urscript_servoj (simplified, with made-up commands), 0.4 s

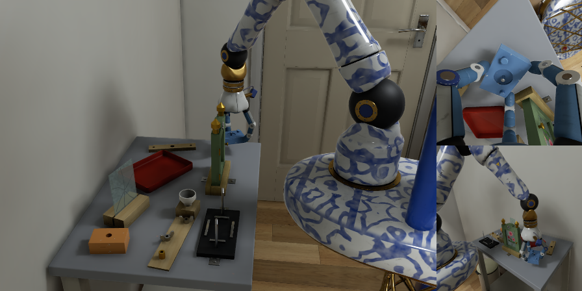R joints 17 31 -5 114 5 35 -155, 454 -153 63, 1 0 -100, -64 77 0, 63, tips 0 -40 146, 34 20 146, -34 20 146. Torso joints 525. Base. Camera 29 888 608, 37 -81 -46, -91 -41 0
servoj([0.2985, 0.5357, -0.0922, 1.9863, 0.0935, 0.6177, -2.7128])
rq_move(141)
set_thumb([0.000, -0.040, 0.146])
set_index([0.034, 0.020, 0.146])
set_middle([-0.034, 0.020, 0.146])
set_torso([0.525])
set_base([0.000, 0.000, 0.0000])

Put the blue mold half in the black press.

servoj([0.2254, 0.3173, -0.1244, 1.9538, 0.0532, 0.8755, -2.5243])
rq_move(168)
set_thumb([0.000, -0.030, 0.144])
set_index([0.024, 0.013, 0.144])
set_middle([-0.024, 0.013, 0.144])
